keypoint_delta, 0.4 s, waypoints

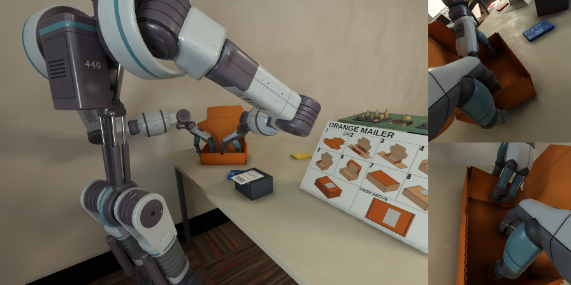R 65 459 1197, 1 100 3, -76 -1 65, 77, tips 23 8 153, 31 105 154, 6 105 154. L -92 437 1224, 1 100 0, -98 1 18, 36, tips 21 -31 153, 29 -88 154, 6 -88 154. Base. Camera 481, -3 29 96, 100 9 0

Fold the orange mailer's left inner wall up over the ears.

R502500497496500504503500498t498504500i499500500m500500501 L501446502495501499504501498t500502500i500497500m500499500 B500500500
